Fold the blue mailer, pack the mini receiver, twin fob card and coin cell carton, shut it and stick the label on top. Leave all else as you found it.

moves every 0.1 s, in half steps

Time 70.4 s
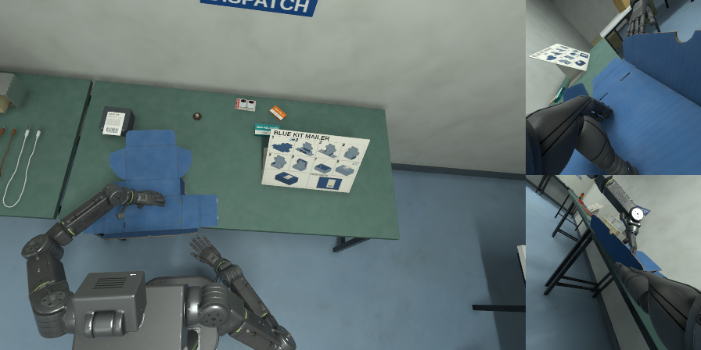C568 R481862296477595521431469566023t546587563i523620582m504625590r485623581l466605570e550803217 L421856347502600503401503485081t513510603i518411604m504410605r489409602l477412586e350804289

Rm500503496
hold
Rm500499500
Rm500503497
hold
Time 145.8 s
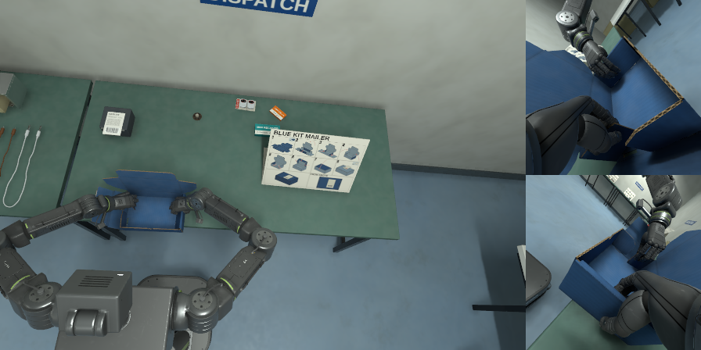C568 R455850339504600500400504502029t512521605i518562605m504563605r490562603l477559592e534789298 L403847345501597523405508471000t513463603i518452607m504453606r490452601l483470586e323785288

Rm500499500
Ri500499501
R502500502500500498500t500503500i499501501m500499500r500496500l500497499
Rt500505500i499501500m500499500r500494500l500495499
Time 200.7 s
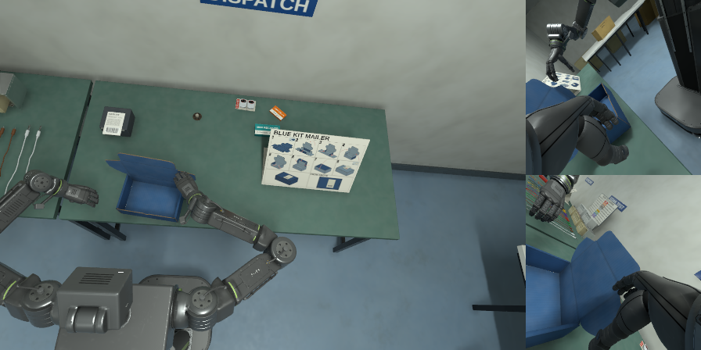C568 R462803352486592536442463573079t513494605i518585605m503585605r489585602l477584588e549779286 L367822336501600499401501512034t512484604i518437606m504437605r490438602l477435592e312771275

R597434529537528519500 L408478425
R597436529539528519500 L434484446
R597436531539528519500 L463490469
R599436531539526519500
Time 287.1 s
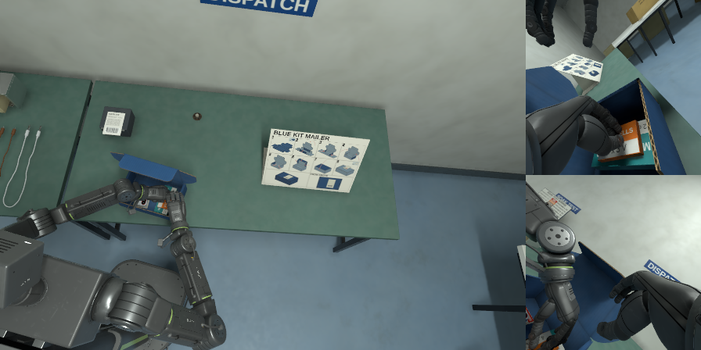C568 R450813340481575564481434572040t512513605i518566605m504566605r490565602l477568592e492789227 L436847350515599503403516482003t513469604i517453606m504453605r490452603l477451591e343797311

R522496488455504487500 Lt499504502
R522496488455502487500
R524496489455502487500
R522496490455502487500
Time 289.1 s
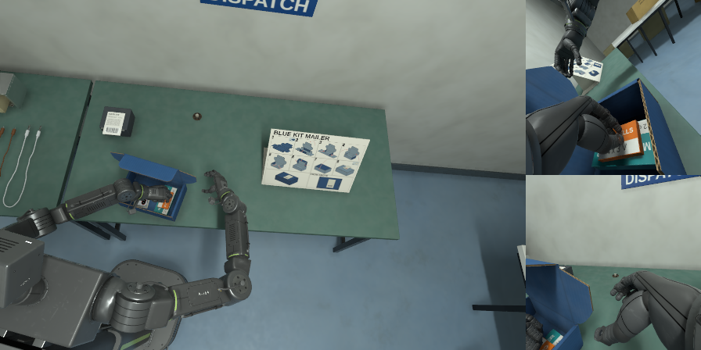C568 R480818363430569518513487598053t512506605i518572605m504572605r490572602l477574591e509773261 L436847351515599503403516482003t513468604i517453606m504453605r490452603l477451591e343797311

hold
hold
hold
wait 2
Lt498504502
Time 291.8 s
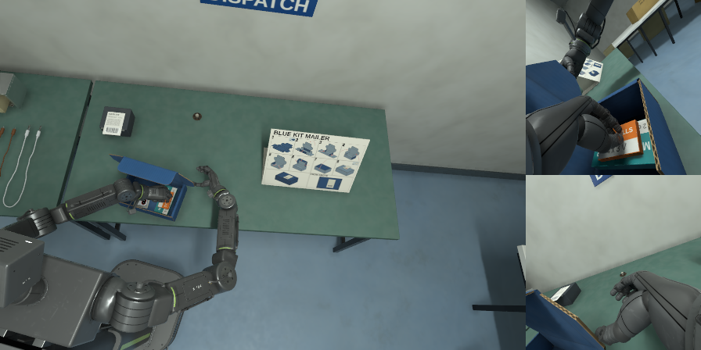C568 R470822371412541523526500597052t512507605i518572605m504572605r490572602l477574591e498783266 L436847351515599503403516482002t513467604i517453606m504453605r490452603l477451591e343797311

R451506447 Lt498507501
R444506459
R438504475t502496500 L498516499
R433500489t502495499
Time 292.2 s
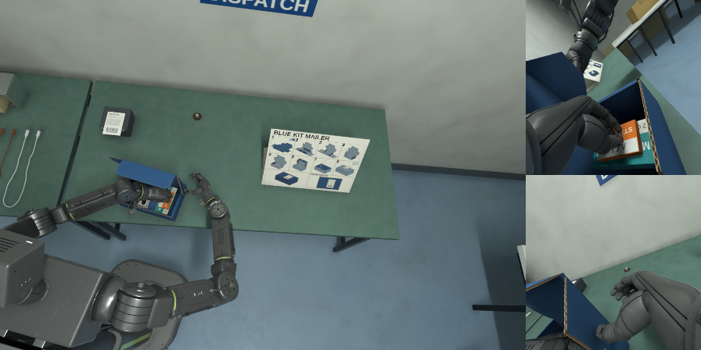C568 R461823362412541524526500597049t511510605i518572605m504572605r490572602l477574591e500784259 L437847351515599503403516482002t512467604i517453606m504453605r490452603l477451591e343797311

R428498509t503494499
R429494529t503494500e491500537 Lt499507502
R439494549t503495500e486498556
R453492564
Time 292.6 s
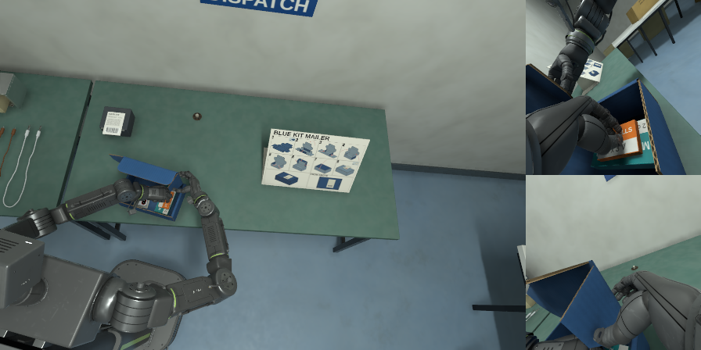C568 R452823364412541523525500597054t513505604i518572605m504572605r490572602l477574591e498785263 L437848350515599503403516482002t512467604i517453606m504453605r490452603l477451591e343797311

R471494570 Lt499508503
R486496570t501501500
R500498562t501502501
R508500552
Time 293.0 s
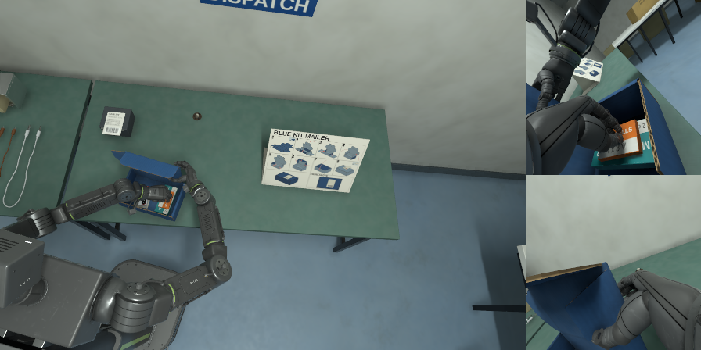C568 R447822376411540523525500597057t514502604i518572605m504572605r490572602l477574591e493785274 L437847351515599503403516482001t512466604i517453606m504453605r490452603l477451591e343797311

R509502533t500504501
R510500514t500506500 Lt499510502
R538502486
R571502463t499507500 Lt499511502
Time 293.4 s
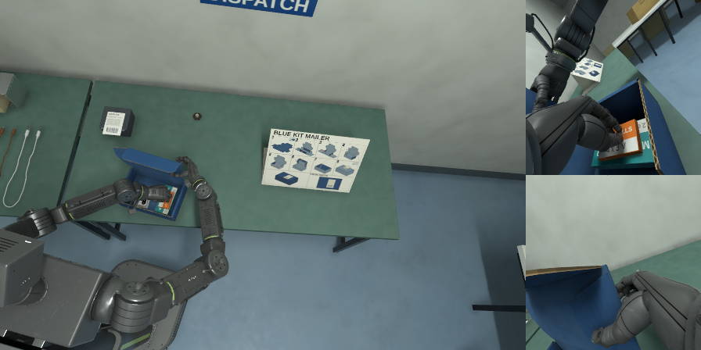C568 R449822380412541523525500597056t514504604i518572605m504572605r490572602l477574591e492785276 L436847351516599503403516482000t513466604i517453606m504453605r490452603l477451591e343797311

R595502444
R600502440t498505500 Lt499512502
R574500453t499504500e530490457
Rt499499500 Lt500512502
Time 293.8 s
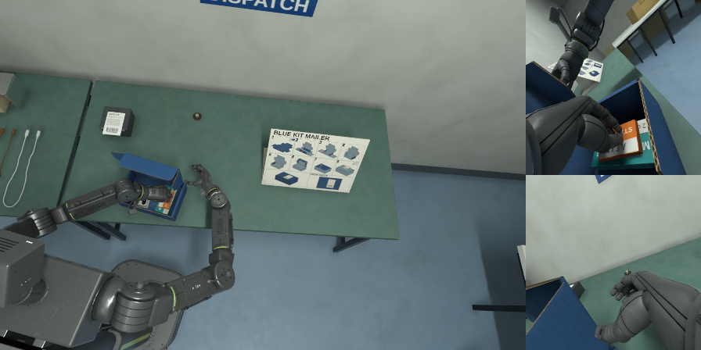C568 R463823372412541523526500597050t513509604i518572605m504572605r490572602l477574591e497784268 L437847351516599503403516482001t512467604i517453606m504453605r490452603l477451591e343797311

Rt500498500
Rt500497500 Lt500512502
hold
hold
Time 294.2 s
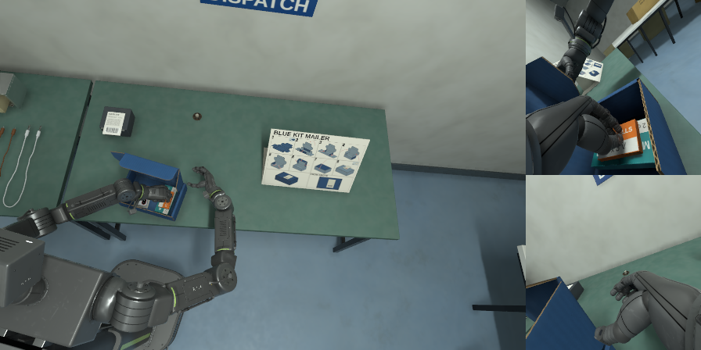C568 R466822370412541523525500597052t512507604i518572605m504572605r490572602l477574591e498784267 L437848351516599503403516482002t513467603i517453606m504453605r490452603l477451591e343797311

hold
R533500491 L497486497
R560500484 L495456495t500512503
R557500483 L493428488t500511503
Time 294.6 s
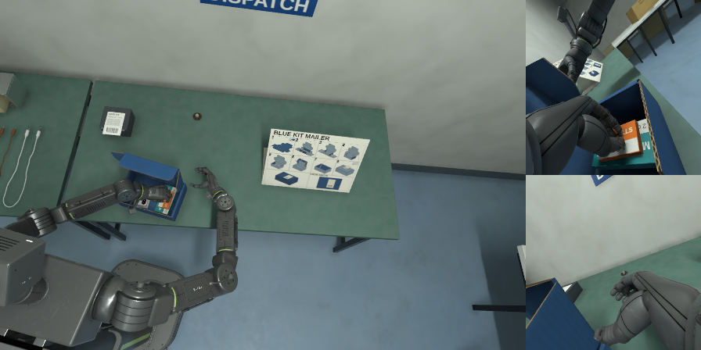C568 R468823369412541523525500597053t512507604i518572605m504572605r490572602l477574591e499783266 L437847351515599503403515482006t512472605i517453606m504453605r490452603l477451591e343797311

R533498483t500503500i500497500m500497500r500497500l500496500 L488412478t500498500
R504498470503492487500t500505500i500495500m500495500r500495500l500494500 L486410471t500491499
R489498451503484474500i500495500m500495500l500494500 L480414472499498498500t500494498i500497499m500497500r500497500l500497500
R483498436505476465500t500505500i500495500m500495500r500495500l500494500 L459432492490490492500t500503499i500491500m500491501r500493499l500493500
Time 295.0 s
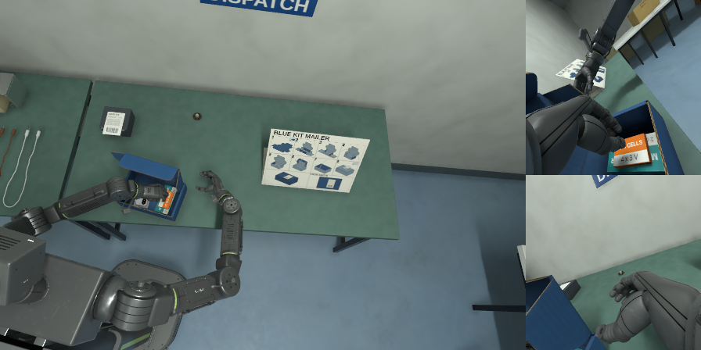C568 R474823365413545521522498597045t512510604i518568605m504568605r490568602l477568591e501782262 L435832347515599503403516482007t512472605i517453605m504452605r490452603l477450591e338796311

R481498428506474461500t500504500i500495500m500495500r500495500l500494500 L433454514480482487500t500511499i500486500m500487500r500491499l499487500
R478498425508472461500t500504500i500495500m500495500l500494500 L413472529472476481500t500516500i500483500m500484500r500487500l500488501
R476498426508472459500t500504500i500495500m500495500r500496500l500494500e541456458 L402482536469474477500t500517500i500483500m500483500r500485501l500484501
R472498427508472461500t500504500i500495500m500495500r500496500l500494500e540452463 L401484539469472477500r500488501l501489500
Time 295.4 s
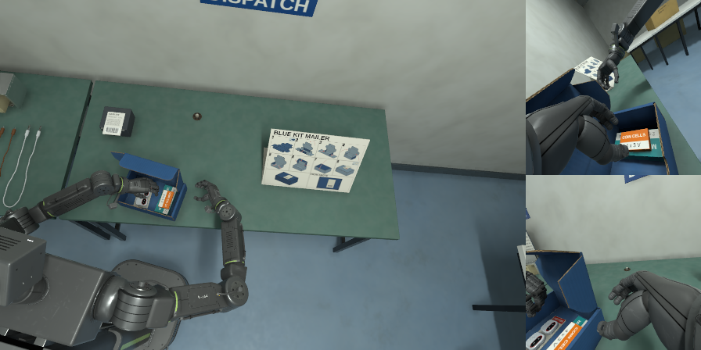C568 R471823353423563511507491599034t513515605i518562605m504562605r490563602l477561591e508776254 L423825350524597493407521469039t512486605i518434605m503435605r490438602l477435593e327795309

R470498427508472461500t500504500i500495500m500495500r500496500l500495500 L399486541469472477500r500489500
R463500429508472461500t500504500i500496500m500495500r500496500l500495500 L399488541469470477500l500496499
R456502435506472459500t500505500i500495500m500495500r500496500l500495500 L399488541469470477500
R442502447506472459500t500505500i500495500m500495500r500496500l500495500 L399488539469470477500
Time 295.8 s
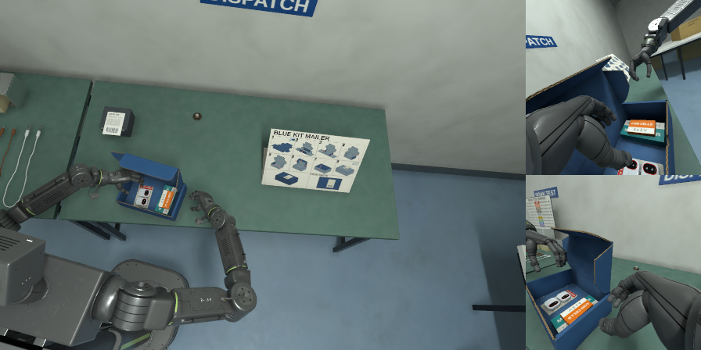C568 R466824341438579503489487599024t513520605i518556605m504556605r490558602l477554591e514768250 L408823356539590482417525450052t512493605i518428605m503428605r490428602l477426592e315792306

R433502458506472461500t500505500i500495500m500495500r500496500l500496500 L398490537469470477500
R424502473508472461500t500505500i500495500m500495500r500496500l500496500 L398490537469470477500
R419504484508472461500t500505500i500495500m500495500r500496500 L398490537467472478500
R419506499508472459500t500505500i500495500m500496500r500496500 L399492539469472477500
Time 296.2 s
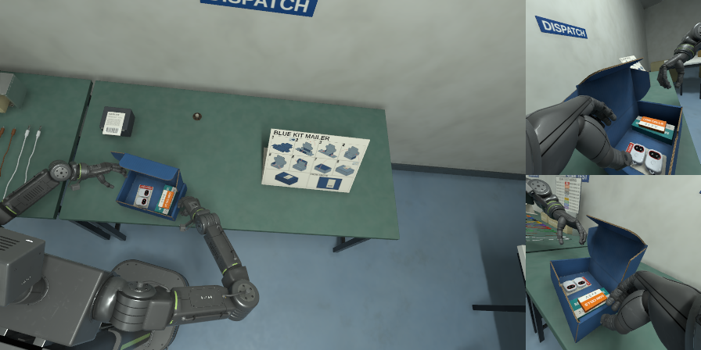C568 R457825336455589499473488596013t513525605i518551605m504550606r490554602l477550591e514766252 L394821362552582475429525435052t512493605i518428605m503428605r490427602l477426592e305789301

R419508507508472459500t500505500i500497500r500496500 L404492542469472477500
R424514516508474459500t500502500i500499500r500495500 L417494555469470477500
R429522521508474459500t500507498i500496499m500498499 L434496571469470477500
R437532529510474458500t500502500i500499500m499500500r500499500 L456498584469470477500
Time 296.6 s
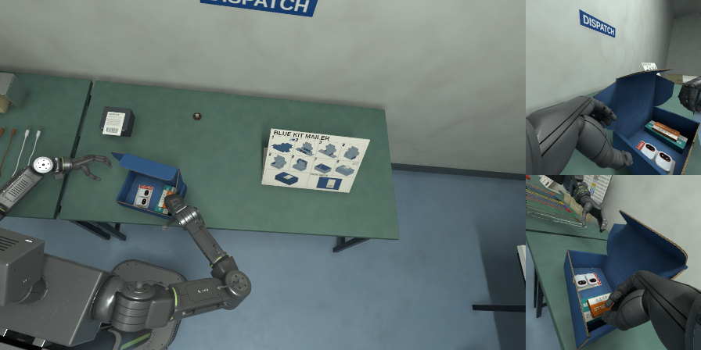C568 R445827337477597497456492590005t513529605i518547605m504547606r490549602l477549591e508774260 L380820369566570471443521420052t512493605i518428605m503428605r490427602l477426592e303788300

R447540533508474461500i500501500r500499500 L475500592469470477500
R461546539506480469500i500502500 L490502594469470477500
R472552541505486480500i500501500 L498504594469470477500
R480556543 L508508593470470479500
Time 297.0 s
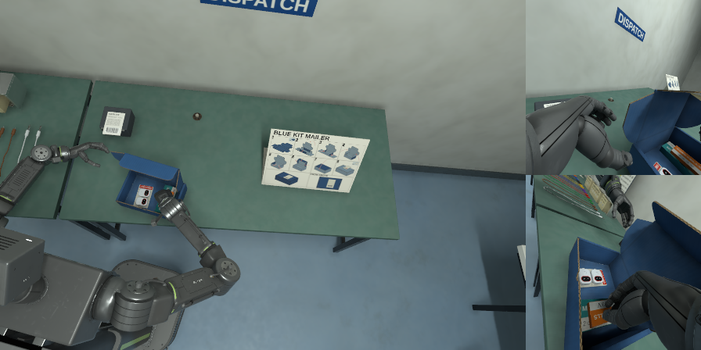C568 R437835344498600499443500582003t513531605i518547605m503547605r490547602l477549591e500780270 L375820386580553472461510408052t512493605i518428605m503428605r490427602l477426592e310789307

R486556541 L519512588470472479500
R491552529 L535514578477480485500
R496546516 L552514563
R499542504 L568514530
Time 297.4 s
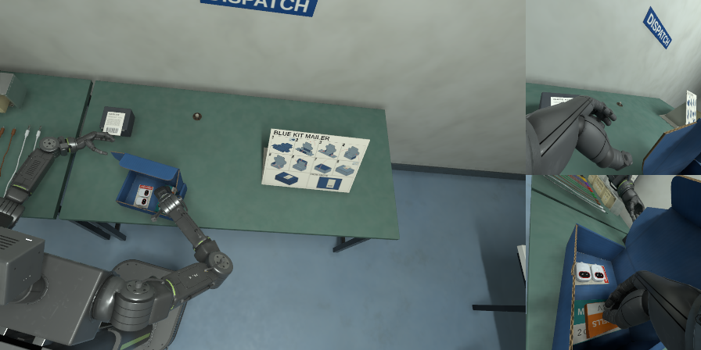C568 R435844350500600500442500582003t513531605i518547605m503547605r490547602l477549591e494784274 L380822400588540476473500404052t512493605i518428605m503428605r490427602l477426592e321788317

R499538498 L574514497
R499526498 L557510483501498502500
L533504485
Rm501500500
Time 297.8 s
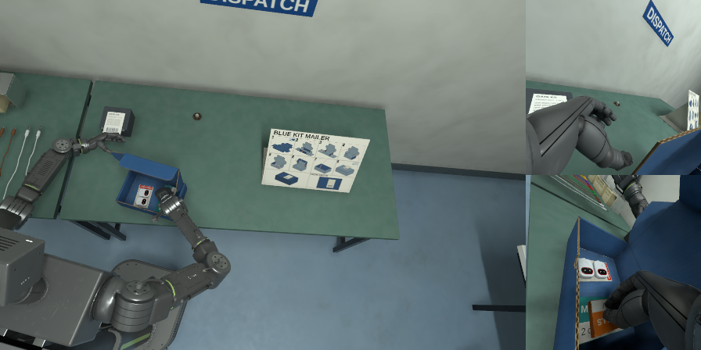C568 R435848350500600500442500582003t512532604i518547605m503547605r490547602l477549591e493785274 L389823400588540476474500403052t512493605i518428605m503428605r490427602l477426592e327789318

hold
R501512498
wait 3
L502500499
hold
hold
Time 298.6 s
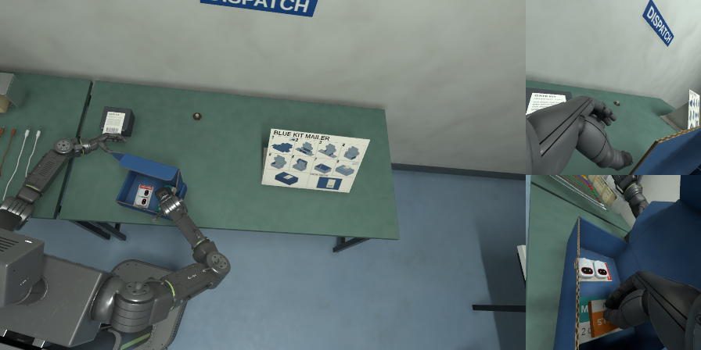C568 R435848350500600500442500582003t513532604i518547605m504547605r490547602l477549591e493785274 L390824400588541477475500403052t512493605i518428605m503428605r490427602l477426592e327790318

Rm499500500
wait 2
L499494488
L498492476
L493492452
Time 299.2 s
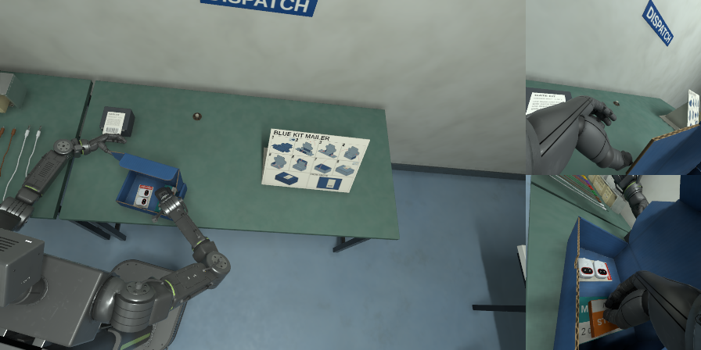C568 R435848350500600500442500582002t513532604i518547605m503547605r490547602l477549591e493785274 L390823399588541477475500403052t512493605i518428605m503428605r490427602l477426592e326790316

L489496435
Rt500499501i500500501 L494500423
Rm501500500 L504504422
L518504429
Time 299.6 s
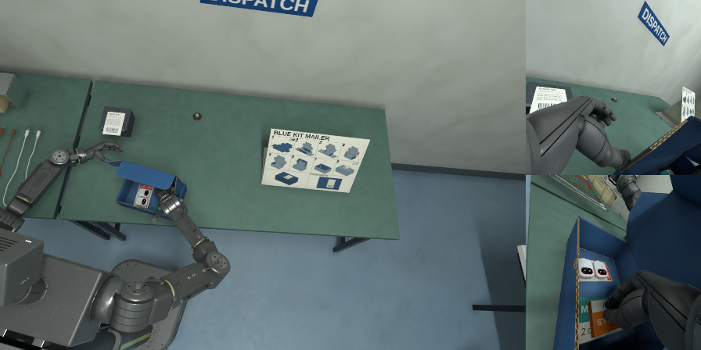C568 R435848350500600500442500582002t512532605i518546606m503547605r490547602l477549591e493785275 L389823388588541477475500403049t511490605i518428605m503428605r490427602l477426592e318793307

L529504438t502504500
L544502447t502506500e490510472
Rt501498500 L555500456t503507500e500508484
Ri500502500 L566496474
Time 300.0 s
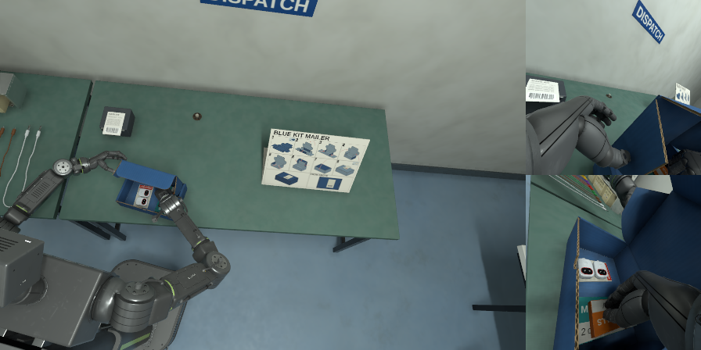C568 R435848350500600500442500582002t512532605i517546606m504547605r490547602l477549591e493785275 L394824379588541477475500403050t511491605i518428605m503428605r490427602l477426592e316795301

L574496491t503506500
Ri500502499 L578492512
L573492532
Ri501502500 L562494546
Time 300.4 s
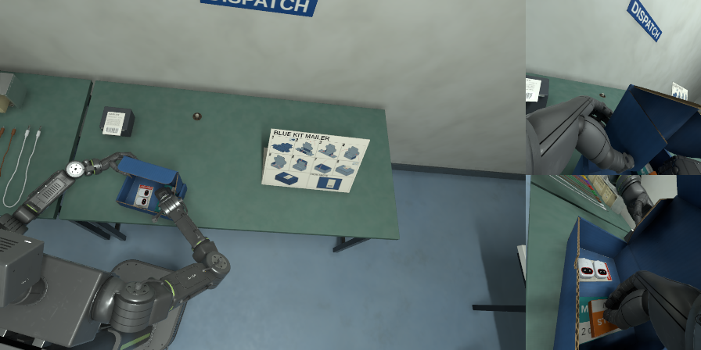C568 R435848350500600500442500582002t513532604i517547605m504547605r490547602l477549591e493785275 L406823379588540476474500403056t513497604i518428605m503428605r490427602l477426592e322796305

Ri500500501m499500500 L547496554t502499500
Rt501502500i500499500 L531498554t501498500
Rt501507498i499497499m500498499 L519500549t501496500
Rt501509497i500497498 L509500533t500495500
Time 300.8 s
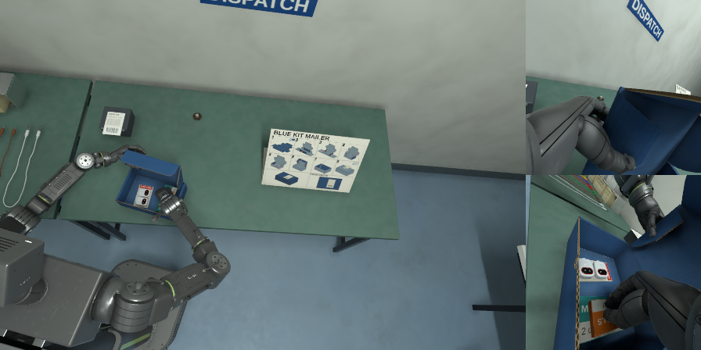C568 R435848350500600500442500582001t513533604i518547605m503547605r490547602l477549591e493785274 L412822388588540476474500403058t514498604i518428605m503428605r490427602l477426592e331795312

Rt501507498i500497499 L496500518t500494500
Rt500504499i500499500 L460500506t499494500
Rt500504499 L419500501t499493500
Ri500499500 L389502496
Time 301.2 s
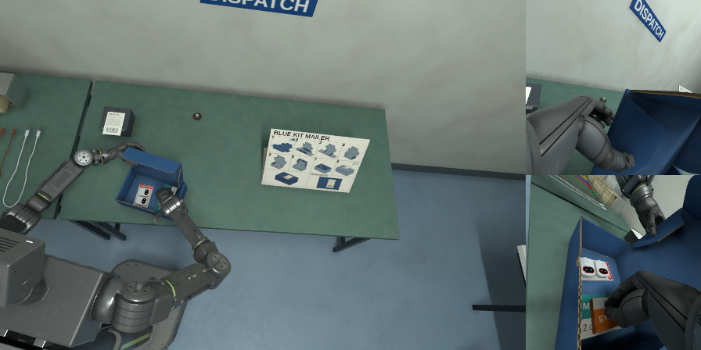C568 R436848350499600500442499582000t513536603i517545604m504545604r490547602l477549591e493785274 L408822390588541477474500403054t514495604i518428605m503428605r490427602l477426592e329794312

Rt500503499 L380504491t499498500i500497500m500497500r500497500l500497499
Rt500502499i500501500 L399518471493498498500t499507501i500491500m500491500r500492500l500493497
Rt500501500m500501501 L428534449484494496500t499515500i500489500m500486500r500487500l500489496
Rt500501500 L474552434480492493500t500517499i500488500m500485500r500486500l499489495
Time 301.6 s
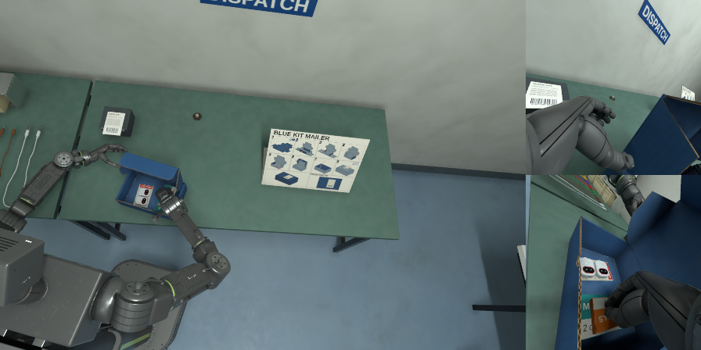C568 R435848350499600500442500582000t513536603i517545604m504545604r490547602l477549591e493785274 L392824387589540477475498403061t513496605i518422606m503423606r490422602l477421590e320794306

L511564433478492494500
Rt500502499i500499500 L528560451i500494499
L529550469491498498500
L523542486
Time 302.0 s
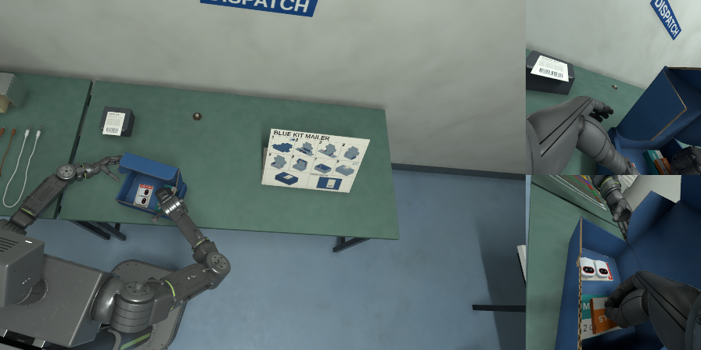C568 R435848350499600500442499582000t513536603i517545604m504545604r490547602l477549591e493785274 L393834378591534476479488403081t513510603i518411604m503410606r490410602l476412586e321798299

L518536491
L513534494
Rm500501500 L508532498
L502532499
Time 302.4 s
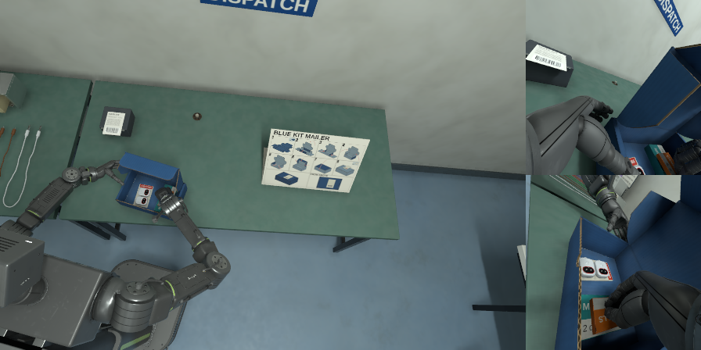C568 R435848350499600500442499582000t513536603i517545604m504545604r490547602l477549591e493785274 L396839376591534476479488403081t513510603i518411604m503410606r490410602l476412586e325799299

L502530499
Rt501504499 L501524498t495499500
Rt501505499i500499500m500499500 Lt491498501
Lt490497501
